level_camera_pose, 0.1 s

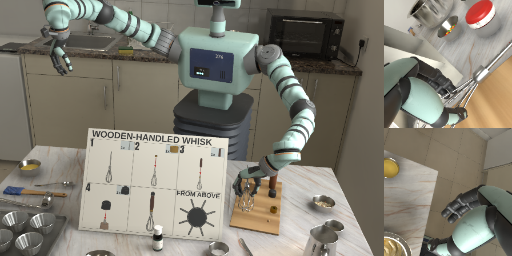R -408 411 1311, 45 88 -17, -67 46 58, 36, tips 13 15 105, 18 63 105, 3 64 105. L 207 714 1068, -2 100 3, 98 3 -20, 23, tips 14 -19 104, 18 -54 106, 3 -57 106. Base. Camera 1582, 2 42 91, 100 -5 0
R398603578545588483433546558036t500500500i500500500m500500500 L552679517498600503598503480023t500500500i500500500m500500500 B500500500

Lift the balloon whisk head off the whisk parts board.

R398603578545588483433546558037t500499500 L546675522488598513599513493008t500484496i500510497m500506498
